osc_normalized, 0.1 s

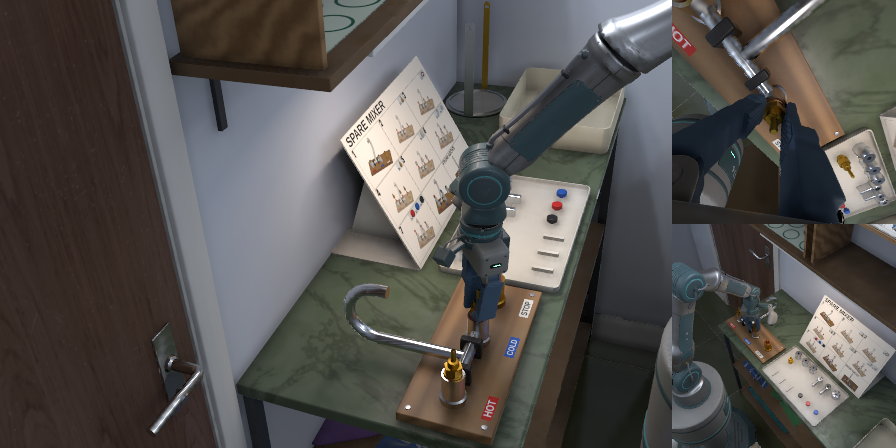R 363 291 91, 6 -2 -100, 94 -34 7, 24. Base. Camera -363 1015 924, 70 -45 -55, -58 -81 -8

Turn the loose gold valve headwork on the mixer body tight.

[0.000, 0.000, 0.000, 0.000, 0.000, 0.000, 0.16, 0.000, 0.000, 0.000]
